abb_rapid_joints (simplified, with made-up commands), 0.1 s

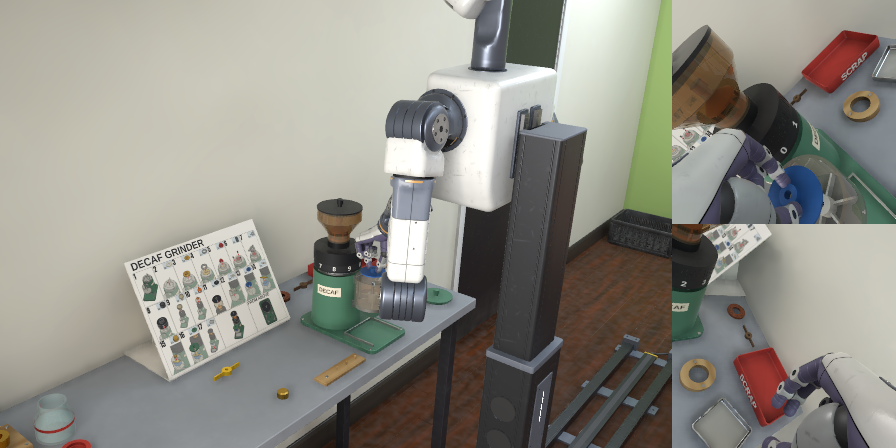R joints -11 49 10 112 66 -67 -26, 437 -372 291, 0 0 -100, 82 57 0, 26, tips 15 26 124, 24 67 125, 7 67 125, -10 40 66, -21 39 60. L joints -6 11 -54 120 -24 -81 43, 321 -20 210, 0 0 -100, -98 18 0, 5, tips 16 -36 124, 16 -68 125, 6 -45 64, -10 -42 57, -22 -41 52. Torso joints 921. Base. Camera -642 1353 961, 58 -73 -36, -77 -63 3
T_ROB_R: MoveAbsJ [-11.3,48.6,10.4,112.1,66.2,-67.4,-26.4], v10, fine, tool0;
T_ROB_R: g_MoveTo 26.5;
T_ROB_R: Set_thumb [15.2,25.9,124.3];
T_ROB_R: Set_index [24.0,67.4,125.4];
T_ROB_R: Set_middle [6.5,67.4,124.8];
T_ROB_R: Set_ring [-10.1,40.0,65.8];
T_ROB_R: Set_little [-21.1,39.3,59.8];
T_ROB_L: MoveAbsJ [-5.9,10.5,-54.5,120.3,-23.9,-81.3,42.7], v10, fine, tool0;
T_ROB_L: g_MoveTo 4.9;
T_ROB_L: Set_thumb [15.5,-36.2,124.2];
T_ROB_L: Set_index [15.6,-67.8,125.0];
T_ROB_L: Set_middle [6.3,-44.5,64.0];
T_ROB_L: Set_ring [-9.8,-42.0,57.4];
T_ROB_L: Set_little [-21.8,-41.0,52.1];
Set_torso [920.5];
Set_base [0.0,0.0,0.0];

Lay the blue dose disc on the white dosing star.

T_ROB_R: MoveAbsJ [-11.4,48.5,10.5,112.1,66.2,-67.3,-26.4], v10, fine, tool0;
T_ROB_R: g_MoveTo 26.6;
T_ROB_R: Set_thumb [15.2,26.0,124.3];
T_ROB_R: Set_middle [6.5,67.3,124.8];
T_ROB_R: Set_ring [-10.1,40.0,65.9];
T_ROB_R: Set_little [-21.6,39.2,59.2];
T_ROB_L: MoveAbsJ [-6.4,9.8,-54.4,116.3,-25.4,-78.2,45.2], v200, fine, tool0;
T_ROB_L: g_MoveTo 0.0;
T_ROB_L: Set_thumb [15.6,-42.2,122.4];
T_ROB_L: Set_index [16.4,-60.9,123.5];
T_ROB_L: Set_middle [6.3,-44.6,63.9];
T_ROB_L: Set_ring [-10.0,-41.7,57.6];
T_ROB_L: Set_little [-21.5,-41.0,52.0];
